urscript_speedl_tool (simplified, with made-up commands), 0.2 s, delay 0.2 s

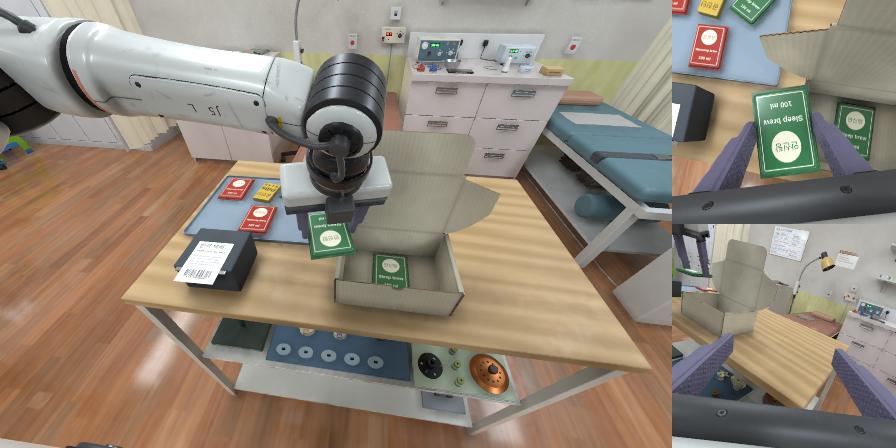R 495 317 30, -39 7 92, 91 -13 40, 128. L -13 306 318, -8 91 41, 98 1 18, 72. Base. Head 11 43. Camera 1268, 0 68 73, 100 0 0

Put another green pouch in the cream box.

right: speedl(in_tool([0.000, 0.000, 0.000, 0.00, 0.00, 0.00]), a=5)
right: rq_move(0)
left: speedl(in_tool([-0.026, 0.232, 0.058, -0.25, 0.03, 0.54]), a=5)
left: rq_move(118)
set_base([0.000, 0.000, 0.00])
set_head([0.00, 0.00])
